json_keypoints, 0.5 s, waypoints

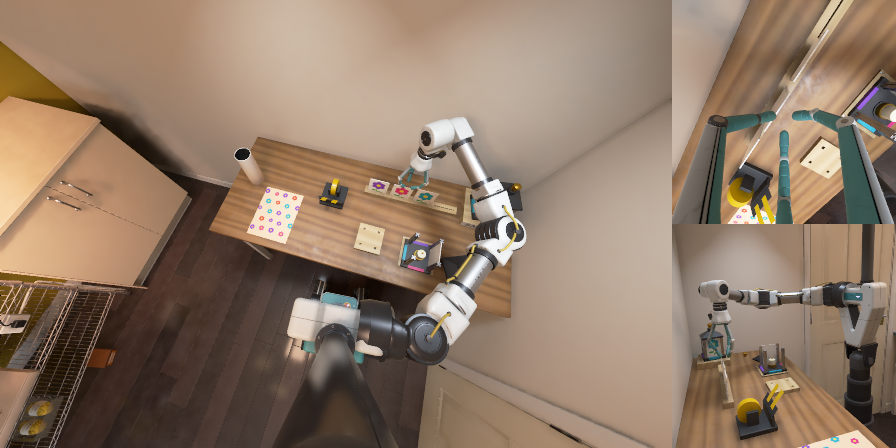R 619 -208 1019, -1 0 -100, -100 4 1, 29, tips 0 -21 200, 18 11 200, -18 11 199. Base. Camera 56 2 1871, 35 7 -93, 19 -98 0
{"arm": {"points": [620.3, -207.9, 1139.3, 643.5, -209.1, 1019.1, 594.8, -207.0, 1019.6], "thumb": [0.0, -20.7, 199.5], "index": [17.9, 10.6, 199.6], "middle": [-17.8, 10.7, 199.4]}, "base": [0.0, 0.0, 0.000]}

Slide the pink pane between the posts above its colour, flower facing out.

{"arm": {"points": [631.7, -200.9, 1040.9, 656.1, -203.8, 920.9, 607.4, -199.1, 920.9], "index": [18.2, 10.7, 199.7], "middle": [-18.0, 10.7, 199.3]}, "base": [0.0, -0.1, 0.000]}
